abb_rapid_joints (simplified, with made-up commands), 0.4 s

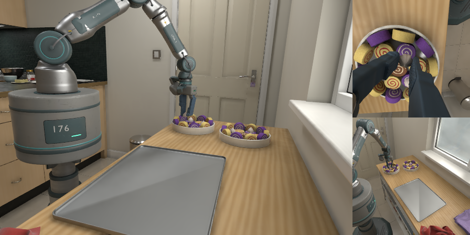R joints -76 48 98 -1 35 -28, 174 554 84, 1 -1 -100, -97 -25 0, 25. Torso joints 231. Base. Camera 1081 -135 335, -79 56 -23, 57 82 3
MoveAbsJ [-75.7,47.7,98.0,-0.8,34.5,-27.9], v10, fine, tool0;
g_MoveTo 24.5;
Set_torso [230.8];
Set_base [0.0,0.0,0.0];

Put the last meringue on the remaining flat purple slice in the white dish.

MoveAbsJ [-75.5,49.5,97.1,-0.7,33.5,-28.1], v30, fine, tool0;
g_MoveTo 23.5;
Set_base [0.1,-0.1,0.0];
